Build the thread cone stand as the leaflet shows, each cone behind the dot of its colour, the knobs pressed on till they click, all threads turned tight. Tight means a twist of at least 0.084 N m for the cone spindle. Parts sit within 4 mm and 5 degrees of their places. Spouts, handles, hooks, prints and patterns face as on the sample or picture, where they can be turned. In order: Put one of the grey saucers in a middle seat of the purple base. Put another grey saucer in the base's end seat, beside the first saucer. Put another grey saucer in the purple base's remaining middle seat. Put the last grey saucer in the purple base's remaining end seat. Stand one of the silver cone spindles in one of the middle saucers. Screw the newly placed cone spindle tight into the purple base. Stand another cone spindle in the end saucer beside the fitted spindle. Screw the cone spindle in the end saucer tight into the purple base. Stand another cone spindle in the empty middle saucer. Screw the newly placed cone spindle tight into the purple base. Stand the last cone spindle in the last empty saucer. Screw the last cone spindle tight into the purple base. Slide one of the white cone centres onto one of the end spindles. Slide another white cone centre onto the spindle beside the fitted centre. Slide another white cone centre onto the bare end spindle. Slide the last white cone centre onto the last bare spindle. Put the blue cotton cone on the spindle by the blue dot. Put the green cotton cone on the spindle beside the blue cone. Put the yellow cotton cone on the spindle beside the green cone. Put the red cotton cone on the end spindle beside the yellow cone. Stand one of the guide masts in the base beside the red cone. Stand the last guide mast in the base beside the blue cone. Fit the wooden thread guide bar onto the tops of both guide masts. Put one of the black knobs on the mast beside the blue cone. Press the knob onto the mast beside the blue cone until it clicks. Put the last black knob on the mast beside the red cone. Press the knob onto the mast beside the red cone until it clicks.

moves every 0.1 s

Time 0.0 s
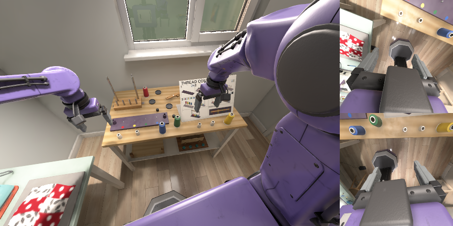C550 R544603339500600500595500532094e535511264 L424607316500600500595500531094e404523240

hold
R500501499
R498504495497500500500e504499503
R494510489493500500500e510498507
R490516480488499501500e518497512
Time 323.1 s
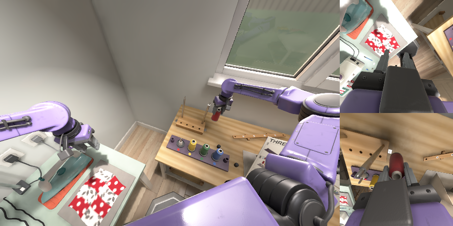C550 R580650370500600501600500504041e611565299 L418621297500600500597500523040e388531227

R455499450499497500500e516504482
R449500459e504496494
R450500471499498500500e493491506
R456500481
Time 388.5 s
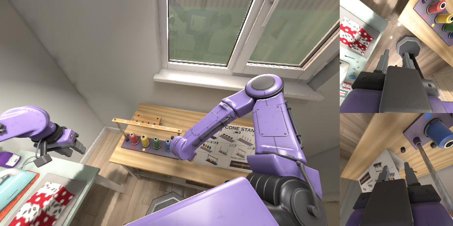C550 R527662309526593527428500569044e577563320 L405621293500600500597500523040e383535218

R505501517503486497500
R506505525505480496500
R508513534507473496500e517511497
R510529536508471496500e516521499
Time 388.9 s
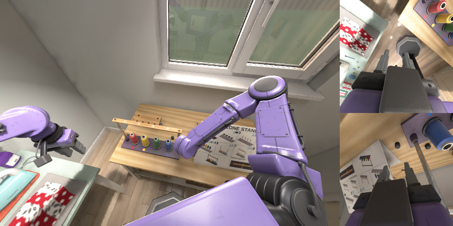C550 R529664318522590538413500549044e581564319 L405621293500600500597500523040e383535218

R509543532507474496500e509531502
R506552522505482498500e496534505
R502552512503490499500e490536506
R500542504e488528506
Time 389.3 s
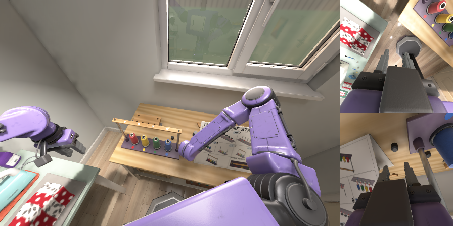C550 R531680325516587547405501531044e581574320 L405621293500600500597500523040e383535218

R500530500
R500516499
hold
hold
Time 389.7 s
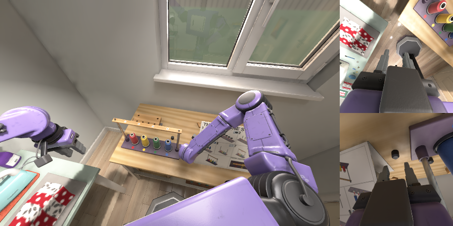C550 R531687325516587547405500531044e578580321 L405621293500600500597500523040e383535218

hold
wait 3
R500505500
R499511501
R499521501
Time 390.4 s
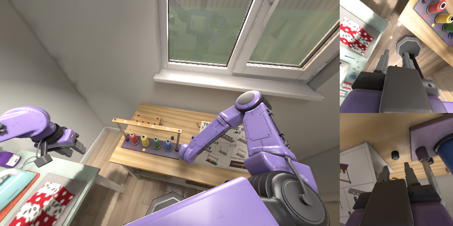C550 R531687325515587547405500531044e578581321 L405621293500600500597500523040e383535218

R499528501501500500500
R500527500e491520501
R500521500
R500512500
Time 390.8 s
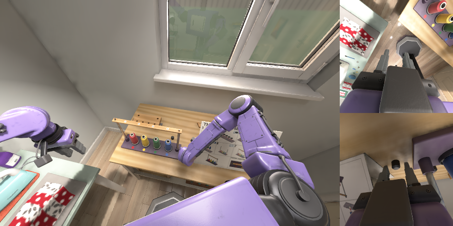C550 R531696325516586548405500531044e574587322 L405621293500600500597500523040e383535218

hold
hold
hold
R500500500500500500460
